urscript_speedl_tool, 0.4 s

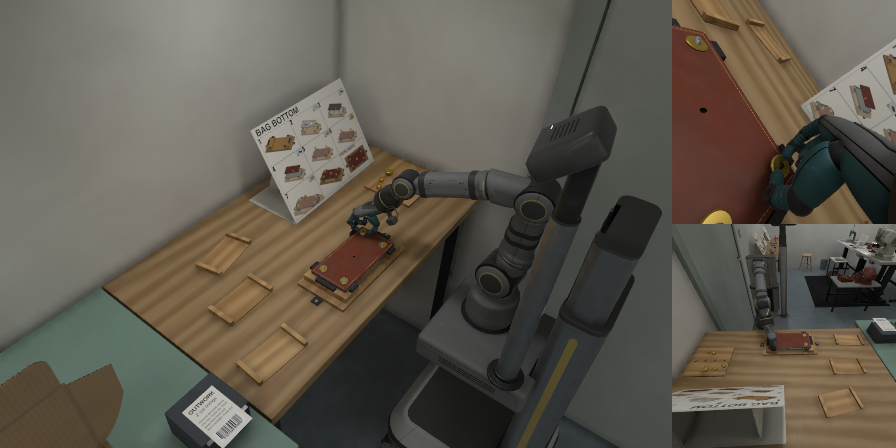R 84 961 1089, 0 100 0, -92 0 39, 8, tips 14 24 91, 15 52 91, 6 37 55. Base. Camera 1006, 1 65 76, 100 -1 0

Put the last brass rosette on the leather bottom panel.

speedl(in_tool([0.000, 0.000, 0.013, 0.00, 0.00, 0.00]), a=5)
rq_move(240)
set_thumb([0.000, 0.000, 0.000])
set_index([0.000, 0.000, 0.000])
set_middle([0.000, 0.000, 0.000])
set_base([0.000, 0.000, 0.000])
